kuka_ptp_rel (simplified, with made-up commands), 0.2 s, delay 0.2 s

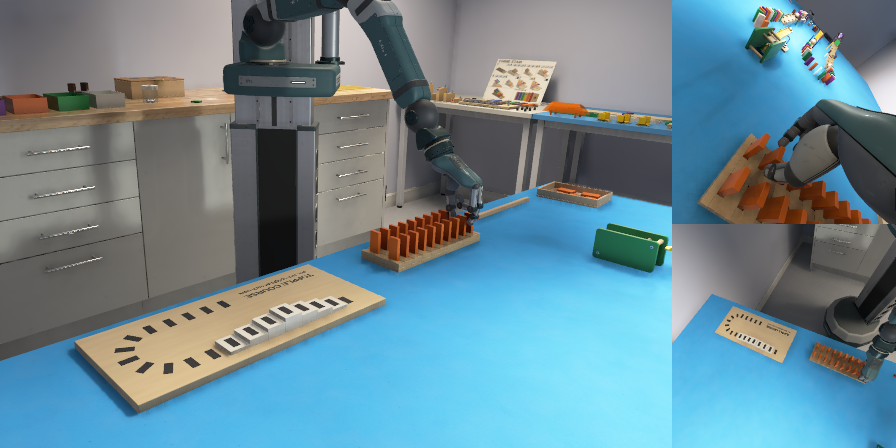R joints -48 69 78 -4 1, 499 511 59, 0 2 -100, 68 73 1, 17, tips 15 24 125, 15 69 126, 6 43 74. Torso joints 722. Base. Camera 1715 306 433, -95 -6 -31, -7 100 2

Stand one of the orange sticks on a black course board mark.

GRIP(5.6)
SET_thumb({thumb_x 0.1, thumb_y 1.4, thumb_z 0.1})
SET_index({index_x 0.0, index_y -1.1, index_z 0.1})
